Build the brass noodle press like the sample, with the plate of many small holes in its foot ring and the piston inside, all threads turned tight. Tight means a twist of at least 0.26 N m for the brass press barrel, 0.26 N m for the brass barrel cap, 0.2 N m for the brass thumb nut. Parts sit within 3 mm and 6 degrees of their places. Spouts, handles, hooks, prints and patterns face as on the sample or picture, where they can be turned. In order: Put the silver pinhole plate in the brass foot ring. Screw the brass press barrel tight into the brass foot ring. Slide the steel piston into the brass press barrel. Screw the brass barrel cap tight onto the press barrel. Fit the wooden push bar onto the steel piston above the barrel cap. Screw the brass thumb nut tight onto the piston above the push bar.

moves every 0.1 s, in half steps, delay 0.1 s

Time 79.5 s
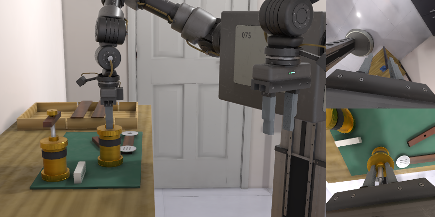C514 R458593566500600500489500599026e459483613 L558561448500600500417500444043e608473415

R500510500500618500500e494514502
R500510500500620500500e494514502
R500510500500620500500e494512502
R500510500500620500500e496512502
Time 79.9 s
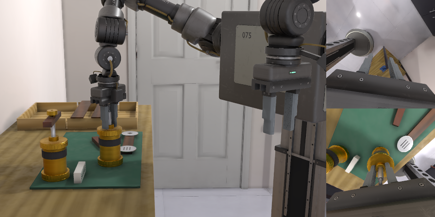C514 R458594566500600500565500576026e458485614 L559561448500600500417500444043e608473415

R500510500500622500500e496510500
R500510500500622500500e496510500
R500510500500620500500e496508500
R500510500500620500500e496510500
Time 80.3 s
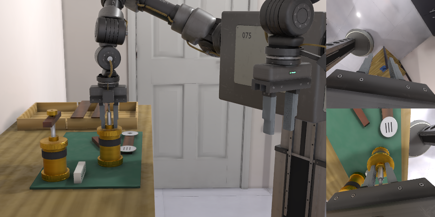C514 R458594566500600500600500502026e458486615 L559561448500600500417500444043e608473415

R500510500500620500500e494512502
R502510500500622500500e494512500
R502510500500620500500e496510500
R502510500500620500500e496510500
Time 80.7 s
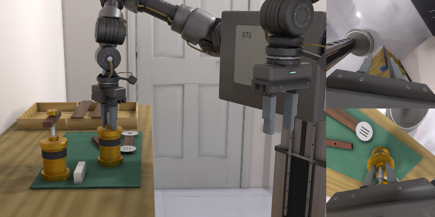C514 R458594566500600500567500426026e457487615 L559561448500600500417500444043e608473415

R502510500500622500500e496510500
R502510500500620500500e496510498
R502510500500620500500e496510498
R502510500500620500500e496508500
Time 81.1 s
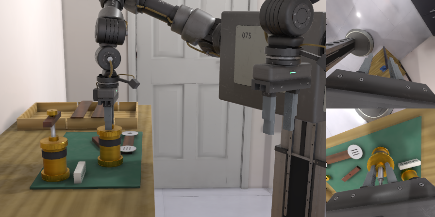C514 R458594566500600500489500401026e457487616 L559561448500600500417500444043e608473415

R502510500500620500500e496508500
R502510500500620500500e496510500
R502510500500620500500e494514500
R502510500500620500500e494512500
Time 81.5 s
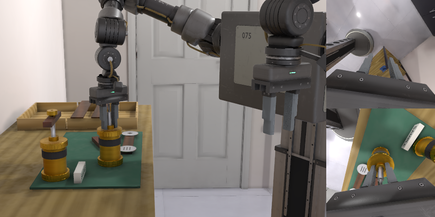C514 R458594566500600500419500442026e457488616 L559561448500600500417500444043e608473415

R500510500500620500500e496510498
R500510500500620500500e496510500
R500510500500622500500e496512500
R500508500500622500500e496510500
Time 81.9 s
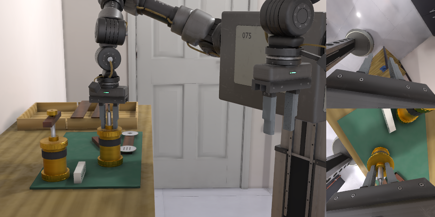C514 R458594566500600500403500522026e457489617 L559561448500600500417500444043e608473415

R500506500500620500500e498506500
R500502500500612500510
R500498500500574500509
R500496500500524500500
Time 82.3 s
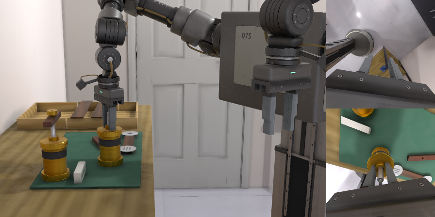C514 R458594566500600500448500585026e457490617 L559561448500600500417500444043e608473415

R500496500500458500500
R502498500500410500500e500500498
R502500500500386500500
R500500500500382500500
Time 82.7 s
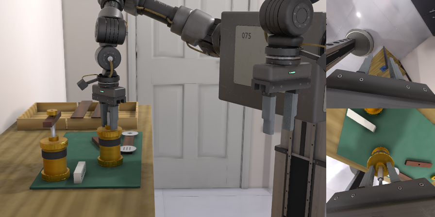C514 R458594566500600500421500561035e457489617 L559561448500600500417500444043e608473415

R500500500500382500500
R500500500500382500500e500500498
R500500500500380500500
R500500500500382500500
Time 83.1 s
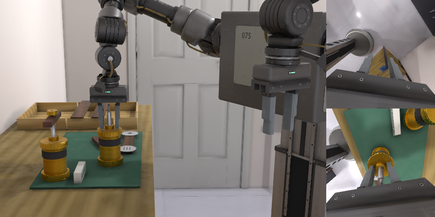C514 R458594566500600500402500482035e457489617 L559561448500600500417500444043e608473415

R500500500500380500500
R500500500500382500500e500500498
R500500500500382500500
R500500502500382500500
